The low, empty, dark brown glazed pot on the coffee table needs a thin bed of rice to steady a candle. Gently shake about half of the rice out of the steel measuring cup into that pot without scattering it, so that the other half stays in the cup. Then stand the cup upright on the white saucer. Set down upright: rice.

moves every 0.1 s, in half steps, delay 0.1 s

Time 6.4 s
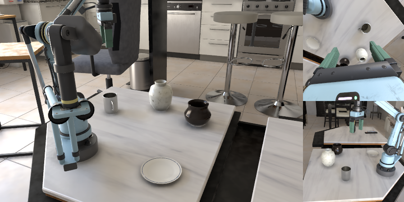C525 R452558521500600500467500594094

hold
R500510500499508503500
R502524499497520509500
R504542501497534516500
R506558500497546522500
R507572502498554526500
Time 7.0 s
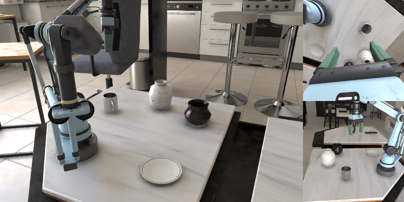C525 R453565521492600499484500599094

R506576504500556527500
R504580507502554527500
R505584509505552528500
R506590511509552529500
R505594515513554527500
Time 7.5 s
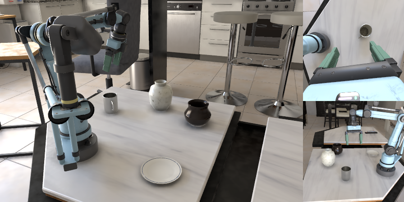C525 R454586523468594511533500594094

R506600519514552525500
R505606523516552524500
R504600524517548522500
R503590522518540517500
R501570516514530512500
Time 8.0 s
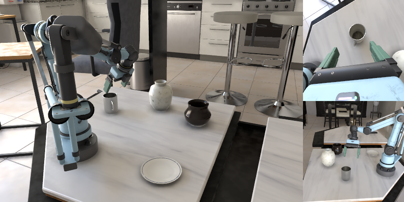C525 R455612529460582541572500569094

R502552512511520509500
R500530506506512504500
R501512502
hold
R500500500
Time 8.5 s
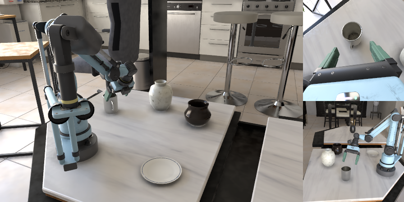C525 R456622531462577552581500559094

hold
R497510505
R495522510
R489536518
R483548526
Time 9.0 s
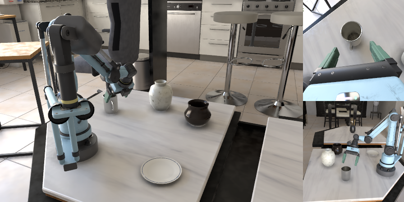C525 R455625532462577552581500559094

R479554532
R476552535
R475544533
R478534530
R483524524
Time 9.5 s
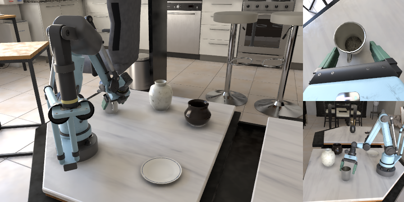C525 R449638541462577552581500559094

R487516517
R493510511
hold
hold
R500500500500500500460
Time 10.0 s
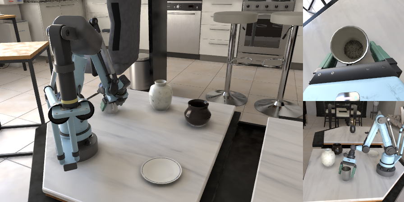C525 R446641544462577552581500559094

R500500500500500500460
R500500500500500500460
hold
R500500500500500500460
R500500500500500500460
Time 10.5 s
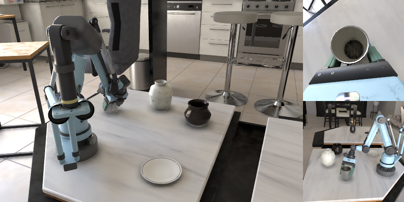C525 R446641544462577552581500559070

R500500500500500500490
R500500500500500500490
R500500500500500500490
hold
hold
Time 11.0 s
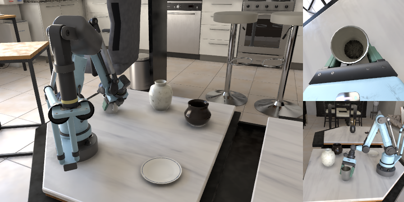C525 R446641544462577552581500559070

hold
hold
R500476500
R502448499500498500500
R505420496499496498500
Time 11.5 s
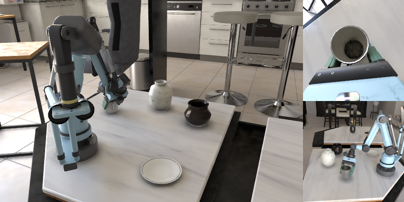C525 R446638544462577551580500559070

R516406491497494497500
R539414477491492492500
R563430461486492488500
R581446451481492485500
R588458446477490482500
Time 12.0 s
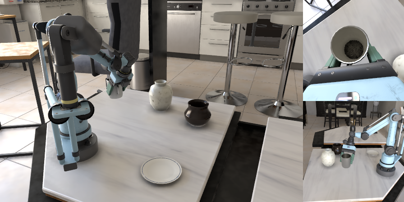C525 R456617538465583542576500564070

R592466445477490480500
R595470444476492478500
R597472443478492478500
R602474444478490478500
R602478446478488478500
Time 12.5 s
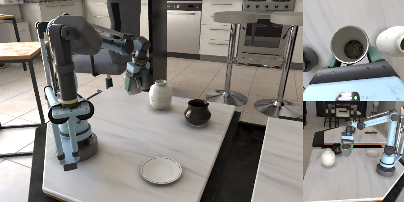C525 R481608523478595522571500571070

R604482450478488478500
R607486453479488475500
R608488457482488476500
R610494464483486478500
R613498472485484480500
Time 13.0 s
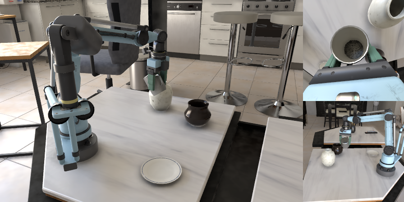C525 R508604511496600503563500578070

R615500480488482481500
R615502484491482484500
R616504488491480486500
R617504492494480487500
R618504494494478487500
